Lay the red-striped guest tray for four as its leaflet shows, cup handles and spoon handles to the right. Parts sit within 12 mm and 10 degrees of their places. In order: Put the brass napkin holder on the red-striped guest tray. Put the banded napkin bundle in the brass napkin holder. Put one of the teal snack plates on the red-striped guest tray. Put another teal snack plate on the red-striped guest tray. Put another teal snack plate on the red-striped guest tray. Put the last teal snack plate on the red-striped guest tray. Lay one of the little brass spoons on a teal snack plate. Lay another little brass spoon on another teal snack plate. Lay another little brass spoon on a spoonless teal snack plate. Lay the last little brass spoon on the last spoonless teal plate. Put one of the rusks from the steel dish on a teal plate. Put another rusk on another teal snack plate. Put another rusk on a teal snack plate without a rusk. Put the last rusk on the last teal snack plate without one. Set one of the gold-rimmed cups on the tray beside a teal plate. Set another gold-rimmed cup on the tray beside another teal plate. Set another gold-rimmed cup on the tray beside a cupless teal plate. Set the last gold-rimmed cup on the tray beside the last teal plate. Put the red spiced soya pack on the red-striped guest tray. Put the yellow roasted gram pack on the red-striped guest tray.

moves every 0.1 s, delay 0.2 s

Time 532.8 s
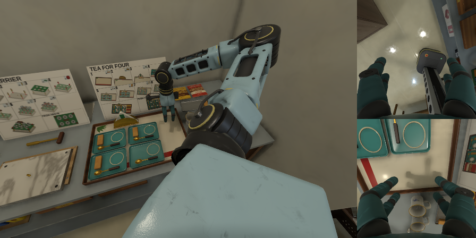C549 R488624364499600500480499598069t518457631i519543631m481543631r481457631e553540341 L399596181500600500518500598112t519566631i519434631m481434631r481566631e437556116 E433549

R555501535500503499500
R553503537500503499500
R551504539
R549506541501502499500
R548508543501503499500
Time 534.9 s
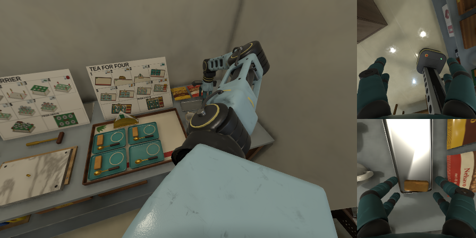C549 R540641411500600500490500600069t518457631i519543631m481543631r481457631e551550344 L399596181500600500518500598112t519566631i519434631m481434631r481566631e437556116 E433549

R508517500500505500500
R505513499
R502507499
hold
Rt500505500i500495500m500495500r500505500
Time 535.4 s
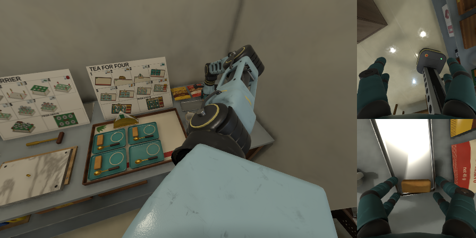C549 R543647411500600500498500600069t518457631i519543631m481543631r481457631e549554345 L399596181500600500518500598112t519566631i519434631m481434631r481566631e437556116 E433549

hold
Rr500505500
Rt500502500i500496500m500496500r500504500
Rt500504500i500494500m500493500r500506500
R501500499t500501500i500499500m500499500r500501500
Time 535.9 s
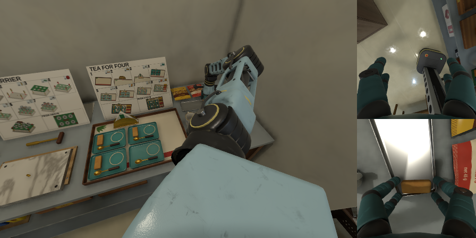C549 R543647411500600500498500600061t518462631i519539631m481539631r481461631e549554345 L399596181500600500518500598112t519566631i519434631m481434631r481566631e437556116 E433549

R501501499t500505500m500495500
Rt500503500i500495500r500504500
R500501499i500493499m500494499r500507499
Rt500503499i500492499m500493499
hold
Rm500495500
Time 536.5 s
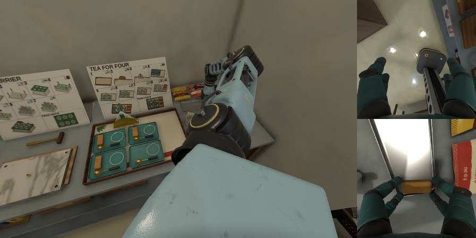C549 R543647412500600500498500600056t519465631i519537631m481535631r481465631e549554346 L399596181500600500518500598112t519566631i519434631m481434631r481566631e437556116 E433549

Ri500493500m500497500
Rt500502500
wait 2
R500490498
R498480496
R491469490
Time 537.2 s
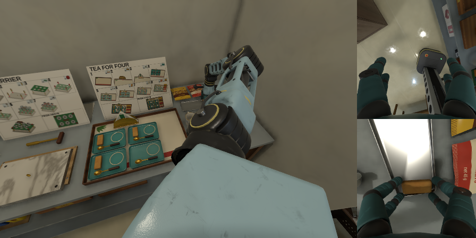C549 R543647412500600500498500600055t519466631i519537631m481532631r481466631e549554345 L399596181500600500518500598112t519566631i519434631m481434631r481566631e437556116 E433549

R482465481500499500500
R472466471500498501500
R464471463500497501500
R459478458
R456484456499498500500
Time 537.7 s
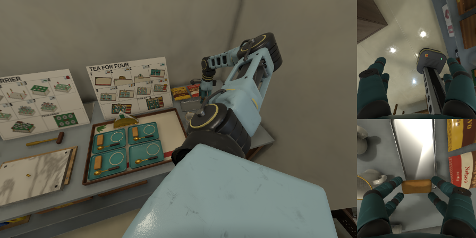C549 R536634405500600501497499600054t519466631i519536631m481532631r481465631e555545340 L399596181500600500518500598112t519566631i519434631m481434631r481566631e436556116 E433549

R454488456499497500500
R454491455
R454493455499497501500e502494496
R454494455
R454495455499498501500
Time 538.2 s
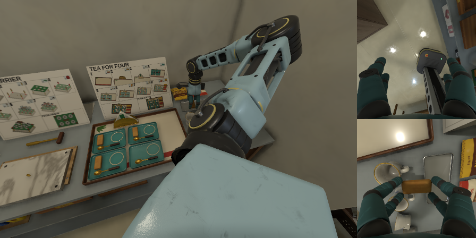C549 R517628386501600501493499600054t519466631i519536631m481532631r481465631e559535335 L399596181500600500518500598112t519566631i519434631m481434631r481566631e437556116 E433549

R454497454499498501500
R454499454499497501500
R454500454499497501500
R454500454499497501500
R455501455
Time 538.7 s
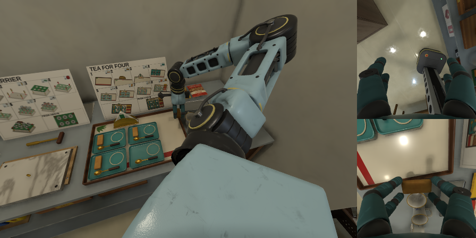C549 R496627366500600501489499599054t519466631i519536631m481532631r481465631e557534336 L399596181500600500518500598112t519566631i519434631m481434631r481566631e437556116 E433549

R455502455499498500500
R455503455499497500500
R455504455
R455506456500497501500
R455509456
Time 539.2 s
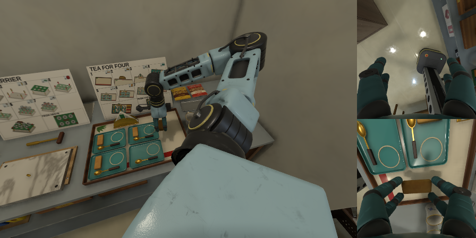C549 R475627346501600500485500599054t519466631i519536631m481532631r481465631e548545345 L399596181500600500518500598112t519566631i519434631m481434631r481566631e437556116 E433549

R455511457500497501500
R457515458e451553504
R461519461500498501500
R471522470500498501500
R482523480500498501500
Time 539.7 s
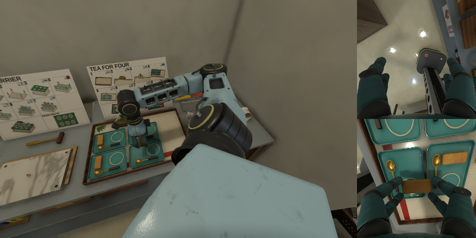C549 R456633327501600500482500598054t519466631i519536631m481532631r481465631e530568351 L399596181500600500518500598112t519566631i519434631m481434631r481566631e437556116 E433549

R492517490
hold
hold
hold
hold
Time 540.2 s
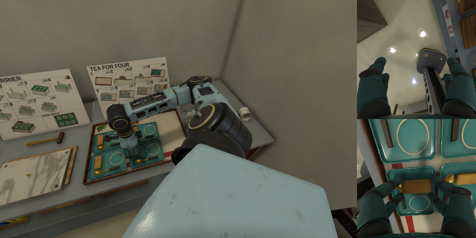C549 R449640320500600500480500598054t519466631i519536631m481532631r481465631e520579349 L399596181500600500518500598112t519566631i519434631m481434631r481566631e437555116 E433549

hold
hold
R501499501
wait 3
R501506500
R501512499
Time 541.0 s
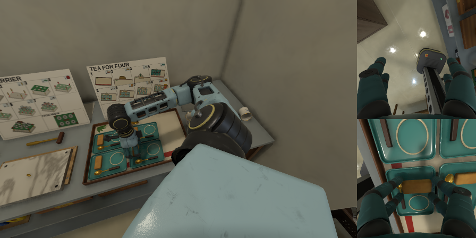C549 R449640320500600500480500598054t519466631i519536631m481532631r481465631e520579349 L399596181500600500518500598112t519566631i519434631m481434631r481566631e437556116 E433549

R501514499
R501512499
hold
Ri500494499m500497500r500505500
R501500500t500500501i500496499m500501500r500502500
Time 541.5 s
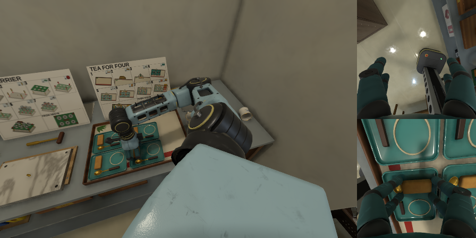C549 R449645320500600500480500598054t519466631i519536631m481532631r481465631e520580348 L399596181500600500518500598112t519566631i519434631m481434631r481566631e437556116 E433549

Rt500496500i500501499m500505500r500498500
Rt500494500i500504500m500509500r500494500
Rt500494500i500505500m500509500r500494500
hold
Ri500502500r500498500
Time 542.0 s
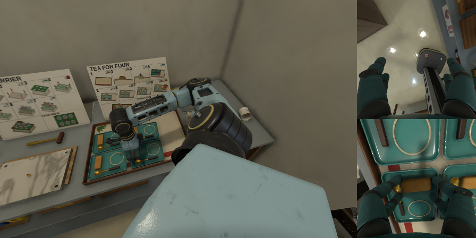C549 R449645320500600500480500598060t519461631i519538631m481537631r481462631e520580348 L399596181500600500518500598112t519566631i519434631m481434631r481566631e437556116 E433549

hold
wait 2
R502487500500498500500
R504475502500496500500
R510468506500489500500
R517470510500483499500t500501500i500498500m500498500r500502500
